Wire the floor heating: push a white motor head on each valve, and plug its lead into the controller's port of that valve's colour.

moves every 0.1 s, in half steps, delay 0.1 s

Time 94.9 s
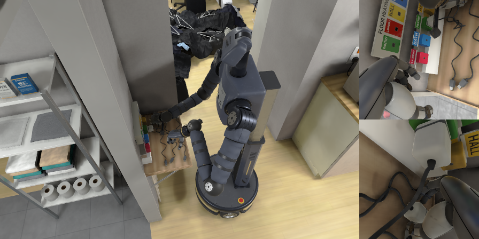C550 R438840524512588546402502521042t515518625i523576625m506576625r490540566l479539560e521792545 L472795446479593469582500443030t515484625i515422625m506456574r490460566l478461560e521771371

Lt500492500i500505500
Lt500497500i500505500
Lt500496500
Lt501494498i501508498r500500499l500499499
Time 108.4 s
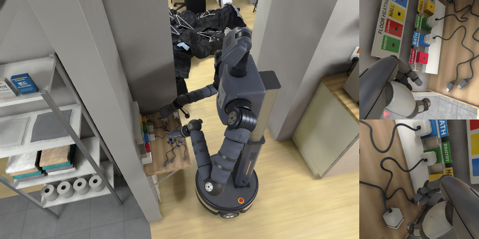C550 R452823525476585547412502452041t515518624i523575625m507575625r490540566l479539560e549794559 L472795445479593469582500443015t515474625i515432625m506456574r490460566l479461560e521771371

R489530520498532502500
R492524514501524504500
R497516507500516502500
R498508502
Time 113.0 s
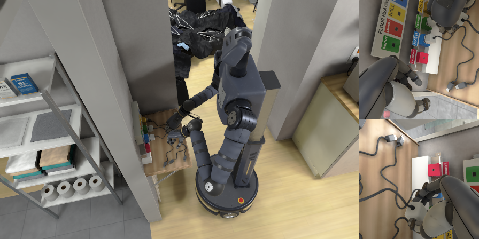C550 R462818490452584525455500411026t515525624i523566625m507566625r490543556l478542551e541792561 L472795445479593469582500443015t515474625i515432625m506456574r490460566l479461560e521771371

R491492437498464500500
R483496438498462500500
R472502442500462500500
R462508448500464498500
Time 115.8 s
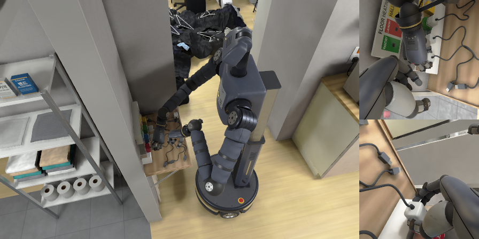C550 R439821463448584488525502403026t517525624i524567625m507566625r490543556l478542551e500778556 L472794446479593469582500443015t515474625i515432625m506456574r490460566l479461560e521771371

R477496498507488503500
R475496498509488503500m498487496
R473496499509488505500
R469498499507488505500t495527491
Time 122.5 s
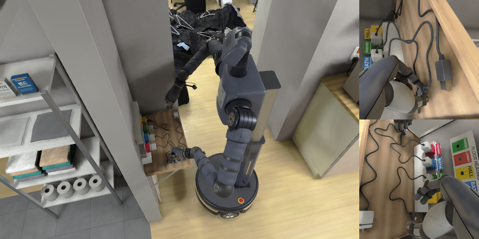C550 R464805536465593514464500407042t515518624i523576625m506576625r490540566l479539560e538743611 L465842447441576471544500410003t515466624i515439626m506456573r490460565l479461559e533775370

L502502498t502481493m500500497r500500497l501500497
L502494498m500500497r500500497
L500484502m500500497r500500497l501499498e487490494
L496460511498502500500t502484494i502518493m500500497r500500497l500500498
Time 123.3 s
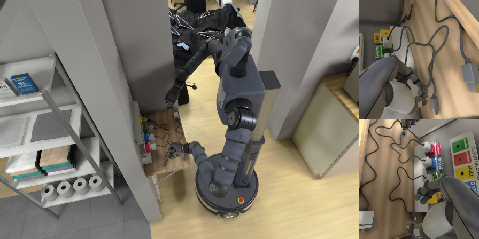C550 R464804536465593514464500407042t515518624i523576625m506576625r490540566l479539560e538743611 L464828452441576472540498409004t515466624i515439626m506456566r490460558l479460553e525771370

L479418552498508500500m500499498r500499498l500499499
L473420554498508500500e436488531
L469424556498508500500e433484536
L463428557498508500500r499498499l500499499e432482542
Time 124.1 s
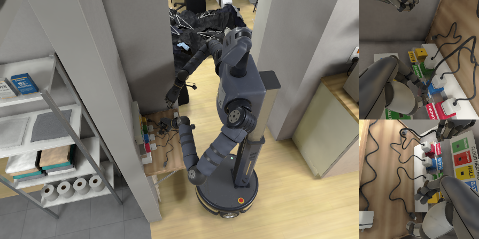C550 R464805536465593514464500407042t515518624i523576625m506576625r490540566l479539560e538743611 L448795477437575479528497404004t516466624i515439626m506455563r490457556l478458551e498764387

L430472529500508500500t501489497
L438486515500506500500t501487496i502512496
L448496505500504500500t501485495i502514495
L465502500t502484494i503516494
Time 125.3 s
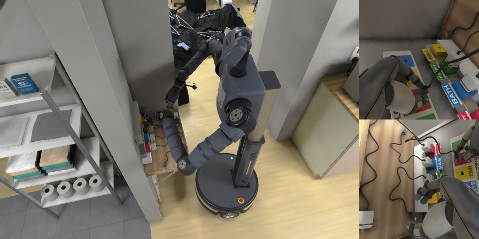C550 R464805536465593514464500407042t515518624i523576625m506576625r490540566l479539560e538743611 L430791482436575483522496403004t515466624i515439626m506455562r490457556l478458551e491758391

L501498496504508501500
L500498498502506502500
L498500498
L493500497
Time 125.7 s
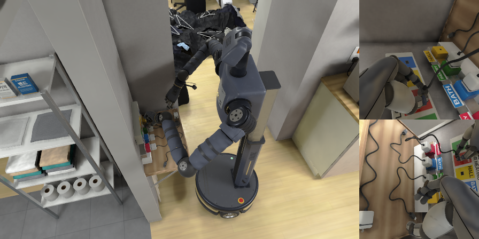C550 R464804535465593514464500407042t515518624i523576625m506576625r490540566l479539560e538743611 L430790482434574488517499401004t515466624i515439626m506455562r490457556l478458551e491757389

L491500497
L491500497
L491498497498502500500
L489498498498504500500
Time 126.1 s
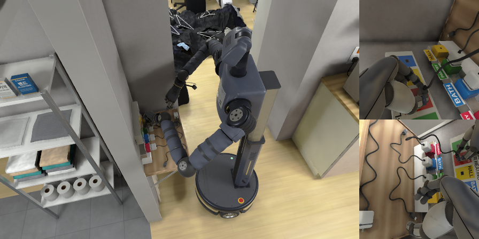C550 R464805536465593514464500407042t515518624i523576625m506576625r490540566l479539560e538743611 L428791481434574488517498401004t515466624i515439626m506455562r490457556l478458551e491756389

hold
Lt501489496
Lt502487495i502512496
Lt501485495i502514495
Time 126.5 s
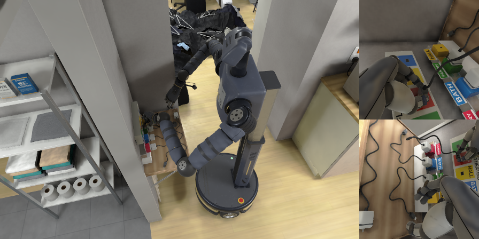C550 R464804536465593514464500407042t515518624i523576625m506576625r490540566l479539560e538743611 L427790481434574488515498401004t516466624i516439626m506455562r490457556l478458551e490756389

L498500498t501484494i502516494
L498500498498500500500t501484495m500500501
L493500495496504499500t502477491i504523491
L487500494494508499500t502474489i505526489
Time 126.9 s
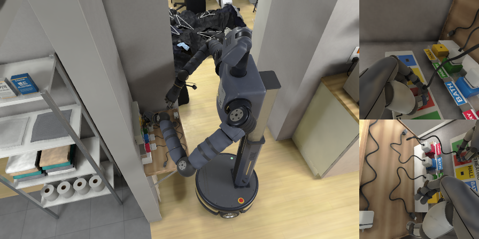C550 R464804536465593514464500407042t515518624i523576625m506576625r490540566l479539560e538743611 L427790481434574488515497401003t516465624i515439625m506455563r490457556l478458551e490755389

L483500493492508499500t502473488i505527488
L483500493492508499500
L480500491492508499500i505528488
L476502490492508499500t499474489
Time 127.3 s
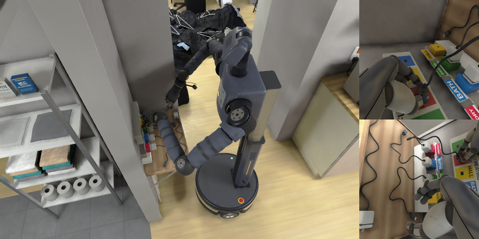C550 R464804536465593514464500407042t515518624i523576625m506576625r490540566l479539560e538743611 L425790481434574488508491401002t519464623i516439626m506455563r490457556l478458551e487751389

L474502488492508499500
L474502488492508499500
L476502490494504499500
L478502490t498475489i504529486
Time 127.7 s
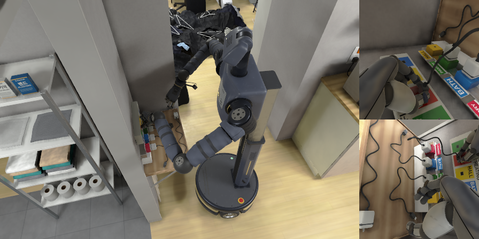C550 R465804536465593514464500407042t515518624i523576625m506576625r490540566l479539560e538743611 L424790480434574489501486401002t521463623i517438626m506455563r490457556l478458551e485748389

hold
hold
L486502492
L493502495
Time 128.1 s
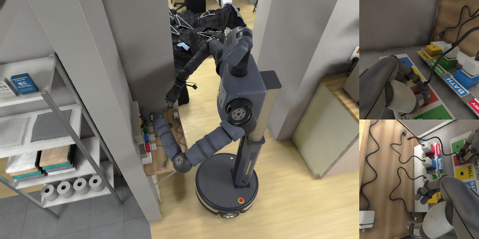C550 R465804536465593514464500407042t515518624i523576625m506576625r490540566l479539560e538743611 L424790480434574489500485401002t521463623i517438626m506455563r490457556l478458551e485748389

L498502498
L502500500500500500500
L504500499
L504500501
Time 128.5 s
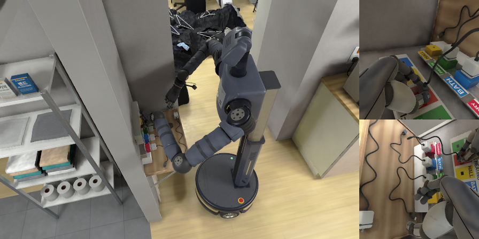C550 R464805536465593514464500407042t515518624i523576625m506576625r490540566l479539560e538743611 L424790480434574489501485401002t520463623i517438626m506455563r490457556l478458551e486748389

hold
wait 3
Rt500497501i500504501m500495498
Rt500488502i498514502m499480487
Rt500477500i495523500m499473471
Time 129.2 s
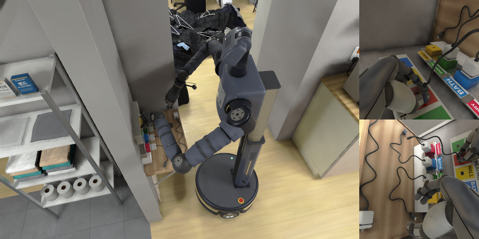C550 R464805536465593514464500407044t515517625i523578626m506573624r490540566l479539560e538743611 L424790480434574488501485401002t520464624i517439626m506455563r490457556l478458551e486748389

Rt500474498i493524497m500475456
Rt500481497i494516496m501487467
Rm501496480
Rm501500492
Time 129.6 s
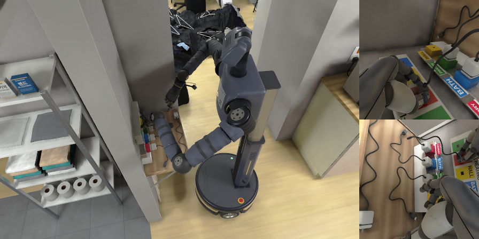C550 R464805536465593514464500407069t515490624i516604624m506544580r490540566l479539560e538743611 L424790480434574488501485401002t520464624i517439626m506455563r490457556l478458551e486748389

Rm500500496
Lt500474488i504529487
hold
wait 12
R492508501501502504500t500504501i499490502 Lt500480492i503522492
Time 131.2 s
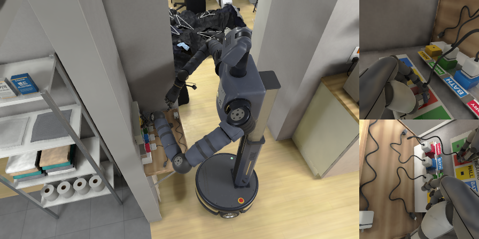C550 R464805536465593514464500407071t515488623i515605623m506544575r490540566l479539560e538743611 L424790480434574488501485401002t520464624i516439626m506455563r490457556l478458551e486748389

R482520501503504508500t500511501i500481502 Lt500493498i501508498
R470538501507506515500t500512501 Lt500501500i500499500
R456554502510508523500t500513500i500487500 Lt500502500i500498500
R445564501513510528500t500512500i500488500 L508494501t500503500i500497500
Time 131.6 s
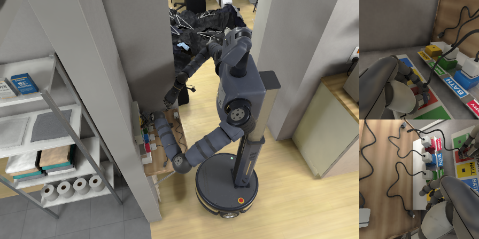C550 R458811536458589518460500408051t515499624i515587625m506544575r490540566l479539560e539754607 L425790480434574489501485401005t520466624i516437626m506455563r490457556l478458551e486748389

R443566502513512528500t500513500i500488500 L518488499500498498500t500503500i500496500
R456554502510510523500t500513500i500488500 L529482493502492498500t498507500i500495499m500502503r500502504l500502504e504496487
R470536501507506517500t500511500i500489500 L541480489504484497500t497506500i500497499m500500506r500501504l500501503e509502482
R486518500504502510500t500510500i500495500 L550484483508476497500t496505500i499499499m500500506r500502507l501502506
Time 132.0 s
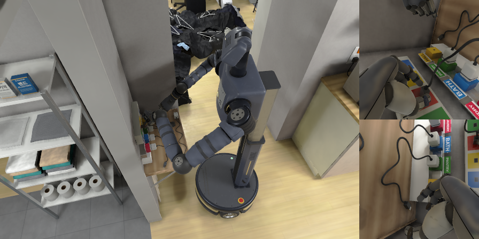C550 R447823537445578529454500411029t515514624i515573625m506543575r490540566l479539560e542769596 L430787479436575486505486401012t519471624i516432625m506456565r490458558l478459552e487748387

Rt500509500i500496500 L553492476509470494500i499500500m500500506r500500504
Rt500501499i500496499 L552502471509466494500m500500502r500500504l500500503
Rt501509498i501486497m500500498r500500498l500500498 L549508469509466494500m500500502r500500502l500500502
Rt500501500i500499500m501500500r499500500l501500500 L547514467509466492500m500500502r500500502
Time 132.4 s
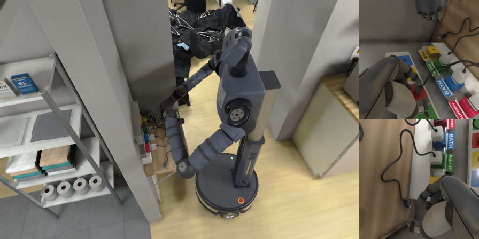C550 R446824537443576530453500412018t515522624i516567625m506543574r490540566l479539559e542770595 L441786474443579478527493404016t516474624i515431625m507456571r490459563l478460557e493754383

Rt501510498i501493498m500500499r500500499l500500499 L543518466507466493500
Rt499499501i499507501m500500501r500500501l500500501 L543520466507466495500m500500502r500500501l501500501
Rt499500501 L542520464509464494500m500500502r500501501
L540522464509464492500
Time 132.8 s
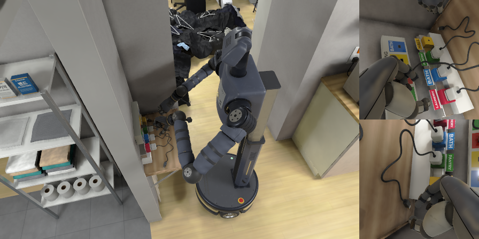C550 R446824537443576530453500412010t515528623i516563624m506543574r490540566l478539559e542770595 L452790466454583470551497414016t515474624i515432625m507456573r490459565l479461559e500761381

L540524462509466492500r500501501l500500501
L538526463509466494500
L536526463509466494500e532520488
L536526463509466492500e532518486
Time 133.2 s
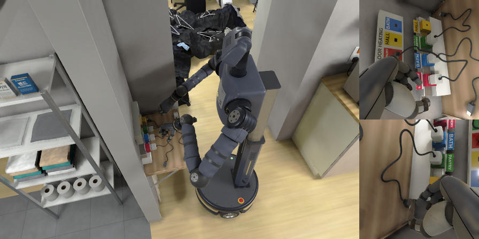C550 R446824537443576530453500412014t515526624i515567625m506543574r490540566l478539559e542770595 L461796457467588466572500431015t515474624i515432625m507456574r490460566l478461560e508767378

L536528461507466493500e536518488
L534528462507466495500e536518488
R500500498 L531526466507470495500
L524520473505478495500
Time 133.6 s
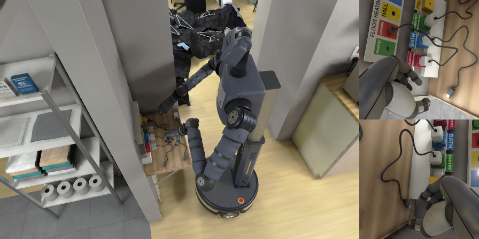C550 R446824537443576530453500412014t515526624i515568625m506543574r490540566l478539559e542770595 L469802449480592465587500451015t515474624i515432625m507456574r490460566l478461560e516771375

L513512483504484497500
L507506493
hold
L500500500
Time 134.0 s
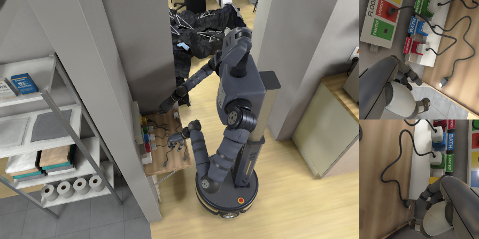C550 R446824537443576530453500412014t515526624i515568625m506543574r490540566l478539559e542770595 L472805446485593466592500460015t515474624i515432625m507456574r490460566l478461560e518772374

hold
R500500500e505506495
R494500501500500502500e504510489
R480502501503502504500e499518482
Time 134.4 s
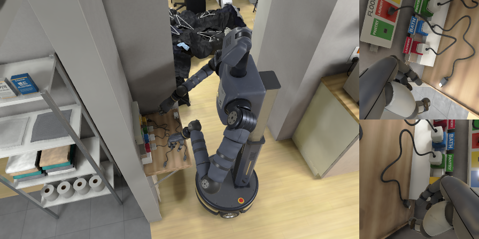C550 R445824537442576530453499412014t515526624i515568625m506543574r490540566l478539559e543772594 L472805446485593466592500460015t515474624i515432625m507456574r490460566l478461560e518772374

R462502503505502503500e494532467
R448504505505502503500e491546449
R442510504505504503500e489552435
R441514500e486554421
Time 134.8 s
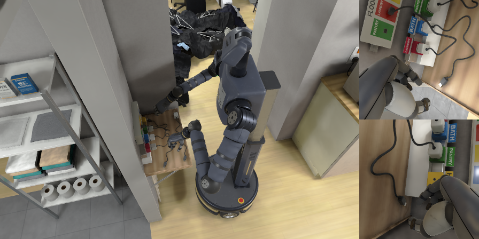C550 R434826538441573534451501413014t515526624i515568625m506543574r490540566l478539559e541781584 L472805446485593465592500460015t515474624i515432625m507456574r490460566l478461560e518772374

R446516493500500500500e485552413
R455522488498498498500e483546416
R465522484497498496500e484536422
R476520482497496496500e489524435
